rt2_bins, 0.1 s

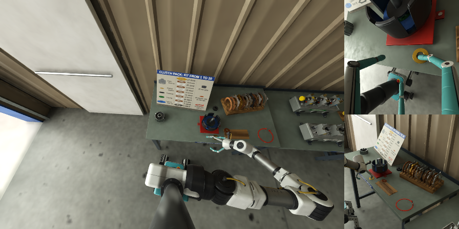R 352 -284 31, 24 50 -83, -27 -79 -56, 109, tips 0 -61 200, 53 31 199, -53 30 199. Base. Camera 36 0 1116, 42 9 -90, 20 -98 -1

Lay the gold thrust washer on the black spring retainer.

0 130 125 131 118 133 130 121 128 132 128 125 126 128 131 126 128 128 128 128
